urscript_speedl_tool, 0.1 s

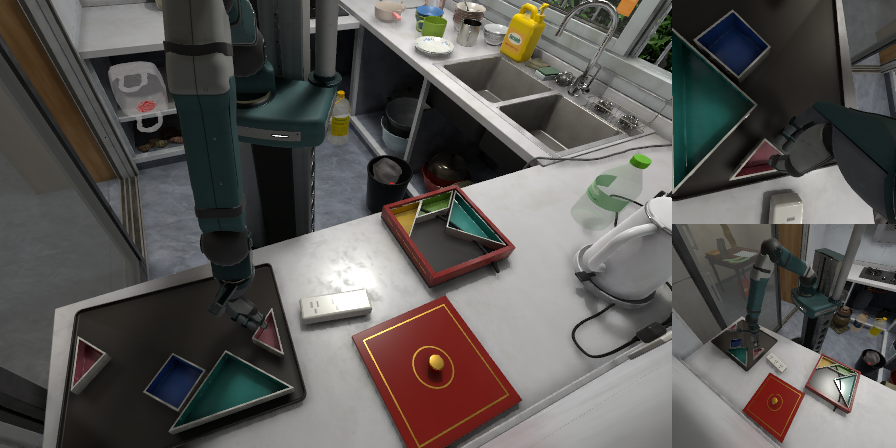R -127 677 307, 54 80 -26, -72 60 34, 17, tips 15 31 124, 21 62 125, 4 63 125. Base. Camera 1494, 4 76 65, 100 -5 0

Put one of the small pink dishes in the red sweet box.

speedl(in_tool([0.002, 0.040, 0.048, 0.00, 0.00, 0.00]), a=5)
rq_move(212)
set_thumb([0.000, 0.000, 0.000])
set_index([0.000, 0.000, 0.000])
set_middle([0.000, 0.000, 0.000])
set_base([0.000, 0.000, 0.00])
